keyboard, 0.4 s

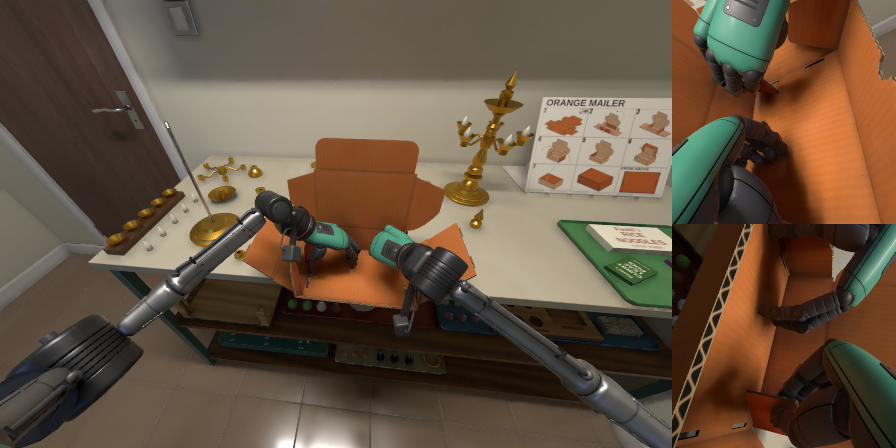R 131 422 372, 42 68 60, -82 0 57, 0, tips 13 40 124, 17 52 124, 3 52 125, -13 52 121, -28 50 109. L -12 451 357, 1 100 1, -97 1 -24, 75, tips 15 -1 124, 21 -91 126, 5 -90 125, -12 -92 122, -28 -94 107. Base. Head 7 33. Camera 1288, -1 66 75, 100 2 0

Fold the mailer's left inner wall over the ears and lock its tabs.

R> f5 s4 L> r12 z8 thumb 0 7 0 index 0 -7 0 middle 0 -8 1 ring 0 -7 0 little 0 -5 -3
